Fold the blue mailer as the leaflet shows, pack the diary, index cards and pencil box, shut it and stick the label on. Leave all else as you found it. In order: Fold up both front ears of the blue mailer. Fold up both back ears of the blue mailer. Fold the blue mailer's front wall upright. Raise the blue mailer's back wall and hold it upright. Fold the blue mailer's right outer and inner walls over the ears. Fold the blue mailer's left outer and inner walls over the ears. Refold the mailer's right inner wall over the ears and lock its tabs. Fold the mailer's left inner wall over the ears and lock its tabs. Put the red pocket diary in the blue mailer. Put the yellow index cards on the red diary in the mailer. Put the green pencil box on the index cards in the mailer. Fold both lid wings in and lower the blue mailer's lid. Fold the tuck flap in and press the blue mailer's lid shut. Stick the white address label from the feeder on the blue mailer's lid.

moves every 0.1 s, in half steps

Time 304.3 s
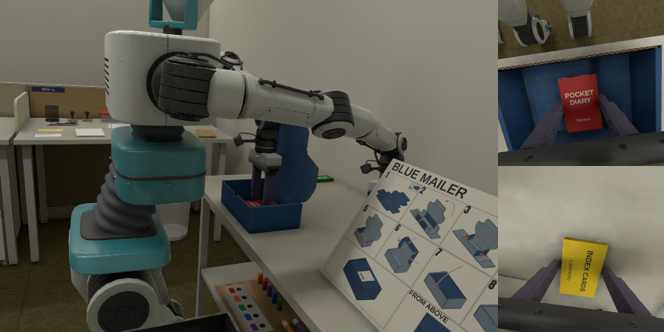C515 R604607480511597477590500543089e543520447 L515604520500600500460500592070e480503578

L502530501
L498516499
hold
R500500500500500500495 L500504500500500500513
hold
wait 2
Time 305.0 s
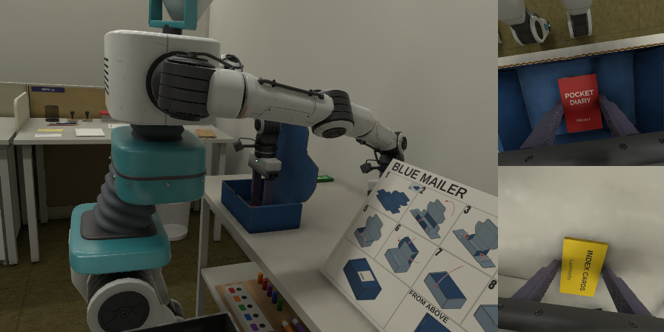C515 R603607480511597477590500543088e543520447 L515607520500600500460500592070e481505578

hold
R500500500500502500495
hold
R500502500500500500495
R500500500
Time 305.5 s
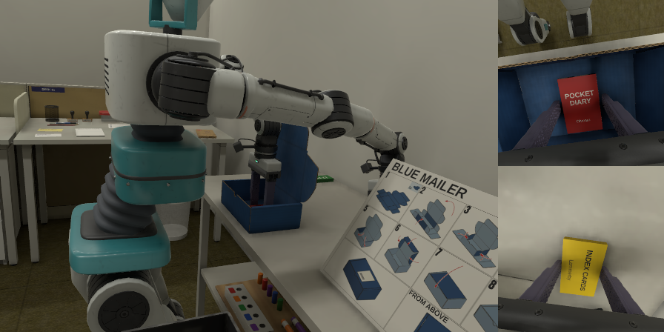C515 R604607480511597477591500542076e543520447 L515607520500600500460500592083e481505578

R500500500500500500495
hold
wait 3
R497468500500494500500 L500468500
R491434499500488500500 L498434499
R481410496500480500500 L496412499e483444507
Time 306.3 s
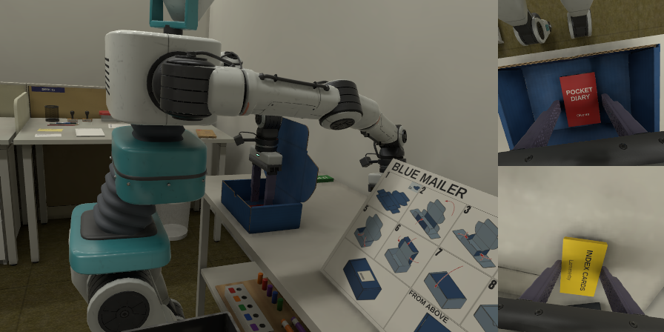C515 R603600480513596477589499547075e546512442 L515600520500600500460500592083e479501579

R468404497499472502500 L491404499501500498495
R459400496499466502500 L471412496502500497500
R455402495500464503500 L449430503503500495500
R452402495500466503500 L445458537505500493500
R451404497499466502500e488428455 L450484575505498493495
